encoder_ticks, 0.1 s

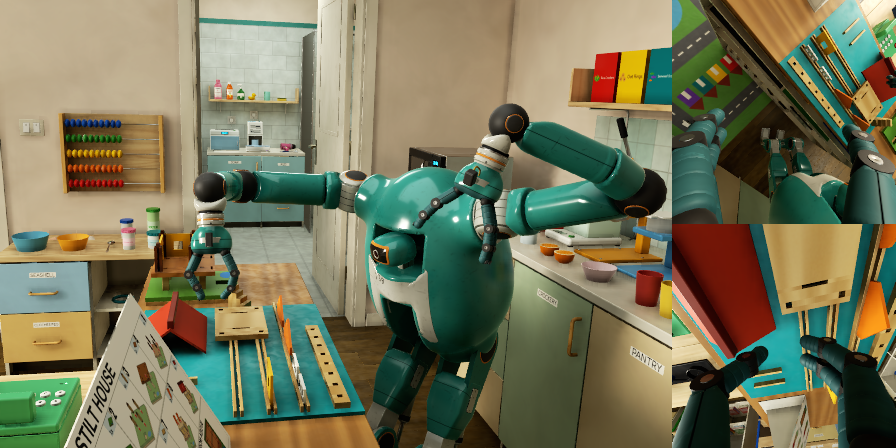R joints 98 56 -64 82 -85 83 88, 596 -145 136, 13 23 -96, -76 65 5, 35, tips 0 -26 146, 12 25 147, -12 25 147. L joints 131 113 -76 122 -58 89 -35, 367 319 316, 30 -23 -92, 16 -94 29, 126, tips 0 75 145, 12 -73 147, -12 -73 147. Torso joints 443. Base. Camera 1304 954 578, -69 -70 -21, -72 70 3
3167,2689,1325,2976,1082,2989,3051,35,0,-26,146,12,25,147,-12,25,147,3534,3335,1181,3441,1385,3062,1653,126,0,75,145,12,-73,147,-12,-73,147,443,0,0,2048

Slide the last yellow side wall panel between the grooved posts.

3166,2691,1326,2978,1082,2988,3052,35,0,-27,146,12,26,146,-12,26,147,3534,3334,1181,3441,1385,3062,1654,126,0,75,145,12,-74,147,-12,-74,147,443,7,29,2090
